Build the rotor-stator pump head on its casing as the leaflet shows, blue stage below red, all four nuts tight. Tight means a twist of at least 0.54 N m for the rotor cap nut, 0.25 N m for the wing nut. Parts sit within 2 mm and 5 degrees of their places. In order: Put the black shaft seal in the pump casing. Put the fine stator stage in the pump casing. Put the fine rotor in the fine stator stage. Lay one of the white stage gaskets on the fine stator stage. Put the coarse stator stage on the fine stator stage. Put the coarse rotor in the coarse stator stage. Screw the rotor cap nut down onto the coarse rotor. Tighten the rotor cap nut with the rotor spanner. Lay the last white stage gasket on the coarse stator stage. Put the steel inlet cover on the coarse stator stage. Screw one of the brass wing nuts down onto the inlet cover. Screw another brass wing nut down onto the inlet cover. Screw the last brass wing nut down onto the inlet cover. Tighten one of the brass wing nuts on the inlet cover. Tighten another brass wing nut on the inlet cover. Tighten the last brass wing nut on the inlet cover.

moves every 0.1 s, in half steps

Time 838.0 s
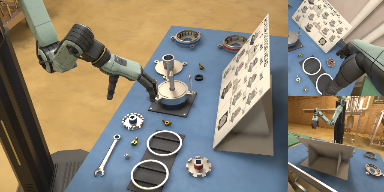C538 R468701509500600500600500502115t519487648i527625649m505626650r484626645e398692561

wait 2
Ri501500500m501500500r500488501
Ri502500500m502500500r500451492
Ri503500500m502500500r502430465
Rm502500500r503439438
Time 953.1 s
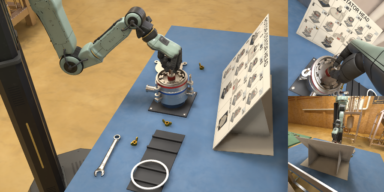C538 R504735588500600500593500464003t519541648i521571650m508555576r486551567e403725605

Rt503510497i502489496
R499502502499500502500t501505499i501495499
Rt500499500i500500501
R498500503i500501500
R491502511t500499500
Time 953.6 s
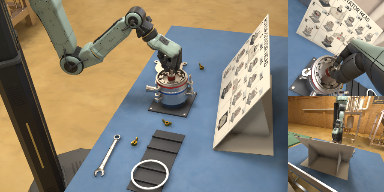C538 R504735589500600500593500464005t519540648i521574651m508554576r486551567e403725605

R483504513i500499499
R485502494
R491502472i501492498
R506502471i501490498
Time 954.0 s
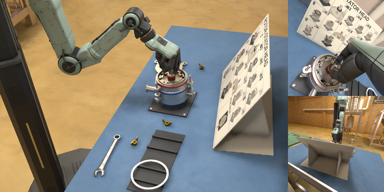C538 R502735587500600500593500464008t519539648i521579651m508554576r486551567e401726605

R520500482i501490498
R526500506t500501500i500494499
R526500527t500501500i500501500m500498503r500499503
R511500537i499503501
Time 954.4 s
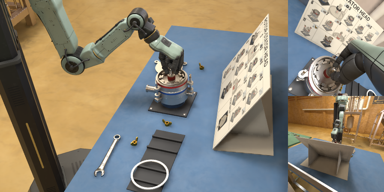C538 R506736588499600500593501464009t513534649i522570649m508554576r486551568e405725604

R496500535t507507499i499504501m500500502r500499503
R481500517t506508498m500501502
R469500493t502502500i500501500m500500502r500499503
R475500471t500499501m500497505r500499506
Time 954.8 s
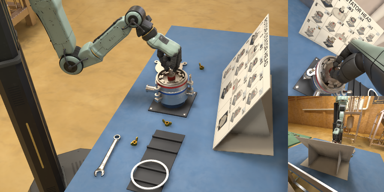C538 R502736591500600500593500464004t521541648i521575651m508553580r486550571e401726605

R490500462m500498505r500499506
R505502464
R521500480i500493498m500500502
R528498507m500501502
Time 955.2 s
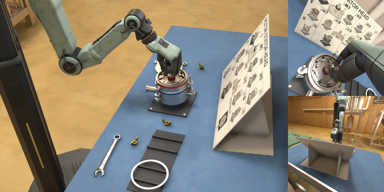C538 R504736585499600500593500464005t520539649i521574650m508551584r486549577e403725604

R525500529i500499500m500500502r500500501
R510500538t503503499i500501500m499501502
R496500535t506507498m499501502
R479500516t504507498
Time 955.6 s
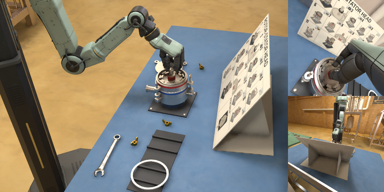C538 R506736592499600499593500464006t519538649i521573650m508552587r486549578e404725605

R469500493t501502499m500500502
R475500471t500499500r500499501
R490500462t499499501
R505502464t499499501i499494499r500500501
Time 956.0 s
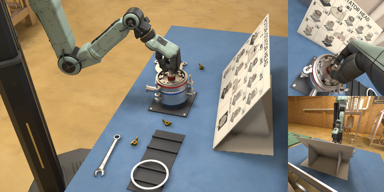C538 R502736588500600500593500464007t520539648i521579651m508552589r486548579e401726605

R520500482i500493499
R528500507
R525500529i500499500
R510500538i500501500
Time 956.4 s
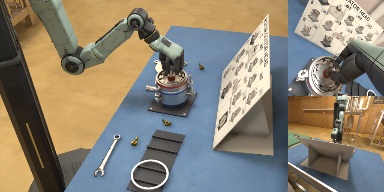C538 R506736588499600500593501464010t514533650i521572650m508552589r486549579e405725604

R496500535t506507499
R479500516t504507498
R469500493t501502499m500500501
R475500471t500499500
